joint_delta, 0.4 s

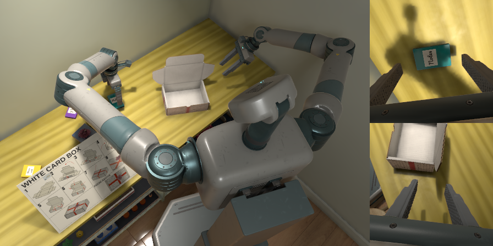R joints 84 50 -106 86 119 -49 -63, 657 -243 161, 6 55 -83, 99 -12 -1, 56. L joints 86 34 -118 71 97 -60 -44, 701 309 76, 0 0 -100, -98 -18 0, 122. Torso joints 849. Base. Camera -229 350 1367, 45 -22 -86, -30 -95 8

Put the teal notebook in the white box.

R485481520459530478468500 L501500499502499501502500 B500500500
